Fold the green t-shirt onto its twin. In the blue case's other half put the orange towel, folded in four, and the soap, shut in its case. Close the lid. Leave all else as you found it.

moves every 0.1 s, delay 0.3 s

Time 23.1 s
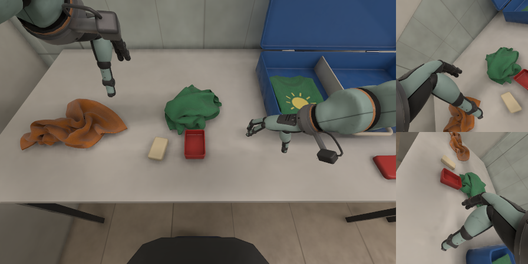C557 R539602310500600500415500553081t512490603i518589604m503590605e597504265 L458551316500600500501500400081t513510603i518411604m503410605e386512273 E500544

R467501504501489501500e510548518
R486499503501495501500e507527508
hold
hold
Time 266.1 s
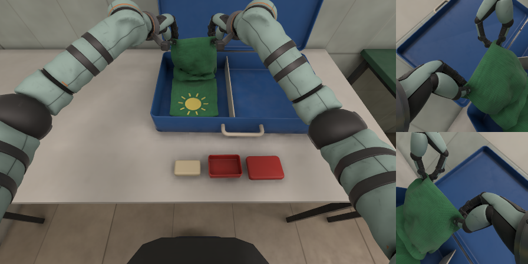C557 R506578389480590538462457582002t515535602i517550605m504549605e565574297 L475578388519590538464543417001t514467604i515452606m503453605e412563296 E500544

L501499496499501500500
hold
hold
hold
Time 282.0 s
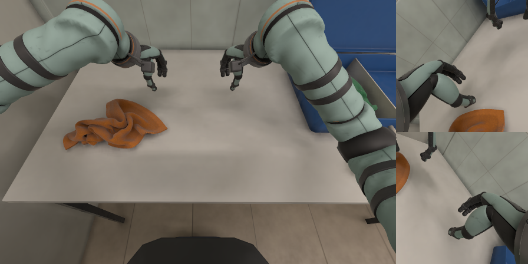C557 R515577342492600503468495595040t512513605i518565606m503566605e582577292 L469576341508600503470506405040t512487605i518434605m503434605e394554288 E500544

B500500500 E501500
E512504
E536512
E559520
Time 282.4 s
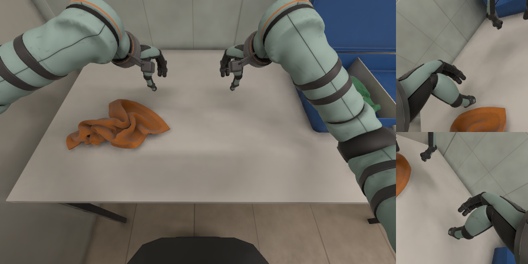C557 R515577342491600503468494595040t512513605i518565606m503566605e580577292 L468576341508600503470505405040t512487605i518434605m503434605e392554288 E500544

E568523
E555518
hold
hold
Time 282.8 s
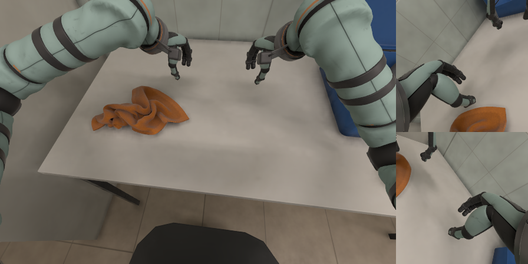C560 R537575337492600505488494599040t512513605i518565606m503566605e591576275 L491575345508600502452505413040t512487605i518434605m503434605e406553308 E512548

hold
hold
hold
hold
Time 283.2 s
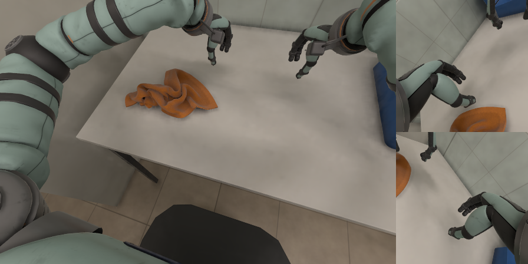C562 R548575332493600505499494600040t512513605i518565606m503566605e595575265 L504574346509600501443505418040t512487605i518434605m503434605e415552318 E518550

R499499499t500502500i500499500 L498498499
R494501500500499500500i500498500m500498500 L490497499501501500500t500502500i500498500m500498500
R488503500500498499500 L481495498502503500500
R482505501499497499500 L472493499503504499500
R478508502499497499500 L465492499503505499500
R476509503500497498500 L461492499503506499500
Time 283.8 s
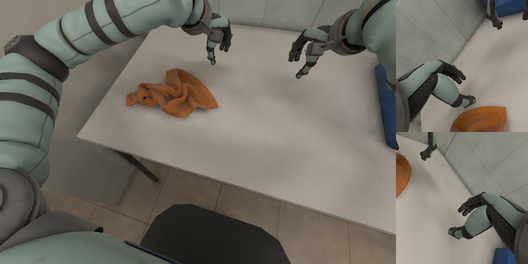C562 R546576333493600505498495600037t512515605i518564606m503565605e594575265 L501574346509600502441506419042t512488605i518434605m503433605e410552317 E518550

R474510503500496498500 L459491499504506499500
R474511503499496499500 L459491499504506500500
R474512503499496499500 L460492499503506500500
R475512503500496499500e480508506 L465492498503505500500
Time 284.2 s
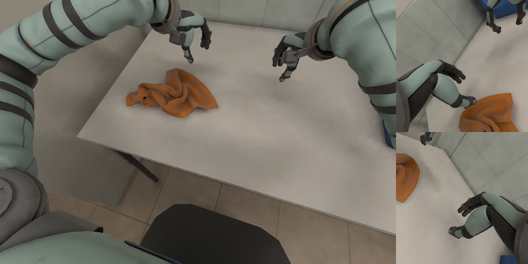C562 R537580334495600504493496600036t512515605i518563606m503564605e588577269 L485571346511599506435512425044t512489605i518433605m503432605e393550307 E518550

R476511502500496499500e481508505 L471493498503504500500e478492476
R477511502500497499500 L479495499502503500500
R477512503500497499500 L486496500501502500500
R476513504499496500500 L494497500
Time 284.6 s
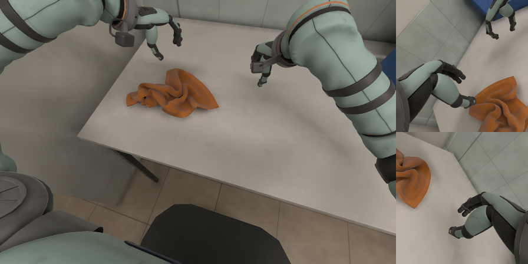C562 R525586336497600502486497599036t512515605i518563606m503564605e580580272 L469568346512599511429516431044t512489605i518433605m503432605e380544294 E518550

R475513504499496500500 L499498499
R475513503500497499500
R476514503500497499500
R478514503500497500500
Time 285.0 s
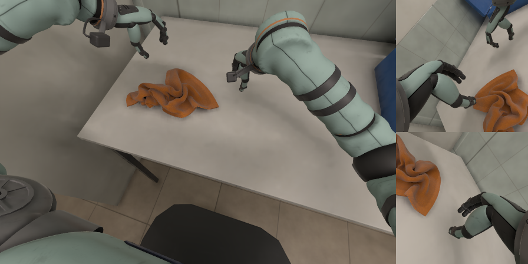C562 R514592338498600501481499598036t512515605i518563606m503564605e572581275 L463567346513598512427517433044t512489605i518433605m503432605e377543291 E518550

R481514502500497500500e490499504
R485515501e496495504
R490516502e496498502
R494518501
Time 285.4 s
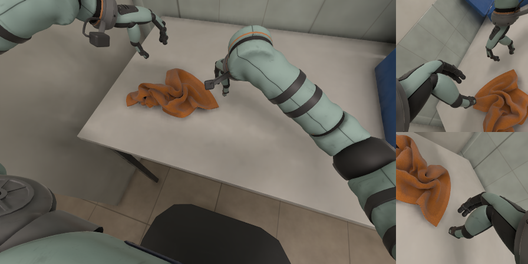C562 R503599340500600500476500597036t512515605i518563606m503564605e565581276 L463567346513599512428517433044t512489605i518433605m503432605e377543291 E518550

R497520500
R498518499
R498514499
R499507499
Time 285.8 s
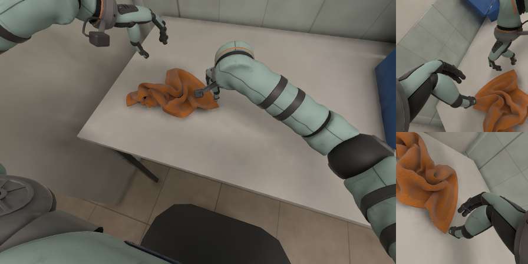C562 R499608341500600500475500597036t512515605i518563606m503564605e564583276 L463567346513599512428517433044t512489605i518433605m503432605e377542291 E518550

hold
hold
hold
hold
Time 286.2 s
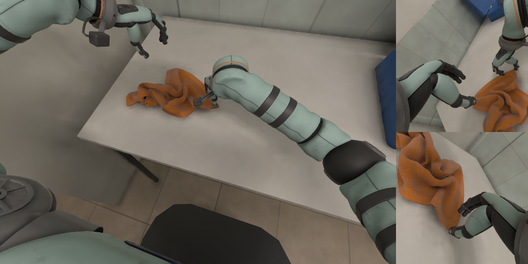C562 R498613341500600500475500597036t512515605i518563606m503564605e563584275 L463567346513599512428517433044t512489605i518433605m503432605e377542291 E518550

hold
R502498499
hold
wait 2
R500500499 L501503505499499500500
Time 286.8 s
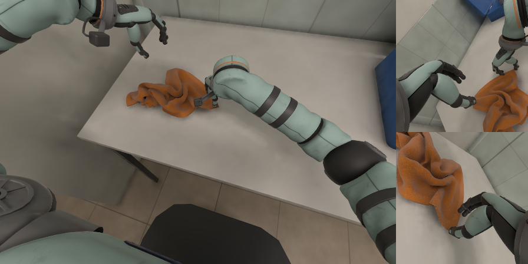C562 R499613341500600500475500597036t512515605i518563606m503564605e563584275 L463567346513599512428517433044t512489605i518433605m503432605e377542291 E518550

R500501499 L500507511499497501500
R501501499 L499510515498496502500
R501502499 L498512518498496502500
R501502499 L498514520498495502500
R500502498 L499516520498495502500
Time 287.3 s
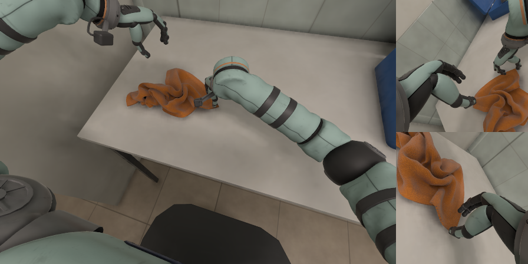C562 R499614341500600500475500597036t512515605i518563606m503564605e563585275 L463570350511599511429515431044t512489605i518433605m503432605e379545294 E518550

R500503498 L499516520498495502500
R501503499 L498517520498494503500
R501502499 L499518520498494503500
R501502498 L499518518498495502500
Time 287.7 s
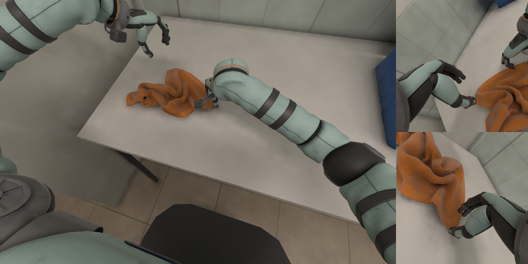C562 R499616341500600500476500597036t512515605i518563606m503564605e563585274 L462577359508599507434510426044t512489605i518433605m503432605e384551298 E518550

R500503498 L499517515498496502500
R500502499 L499517512499496502500
R501501499 L500518509499496502500
R501501499 L500519508499497502500
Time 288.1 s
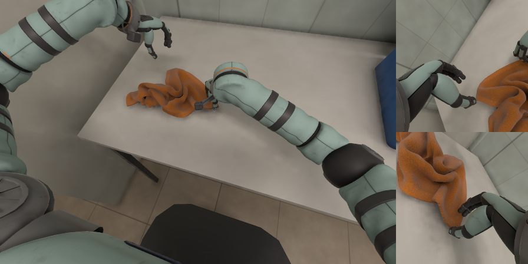C562 R498618341500600500476500597036t512515605i518563606m503564605e563586273 L461587369503600503440504420044t512489605i518433605m503432605e389556302 E518550

R501501499 L500519507499497501500
R500501499 L501519506499497501500
R501501499 L501515504
R501501498i500501500 L501509502500499501500
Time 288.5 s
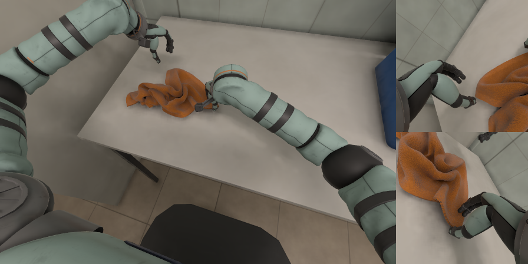C562 R499619341500600500475500597036t512515605i518563606m503564605e563587273 L460595373501600501444501417044t512489605i518433605m503432605e392560304 E518550

L500504501
R501501499
hold
hold
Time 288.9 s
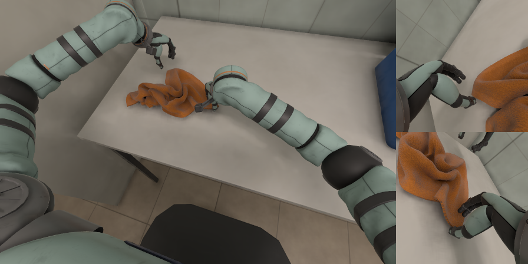C562 R498619341500600500475500597036t512515605i518564605m503564605e563587273 L461601375500600500446500416044t512489605i518433605m503432605e394563305 E518550

Rt500501500i500499500
Rt501508499i500495499m500498500
Rt501516497i500490498m500496499
Rt502520495i500487497m500494499
Rt501516496i500489498m500494499
Rt501511497i500491499m500494500
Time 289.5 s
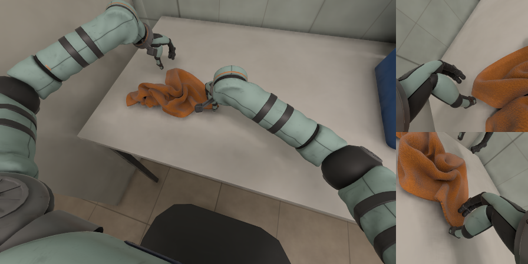C562 R498619341499600500475499597031t513518604i518562605m503563605e563587273 L460602375500600500446500416044t512489605i518433605m503432605e394563305 E518550

Ri500493499m500496500
Rt500507498i500493498m500496500
Rt500508498i500492498m500495500
Rt500509497
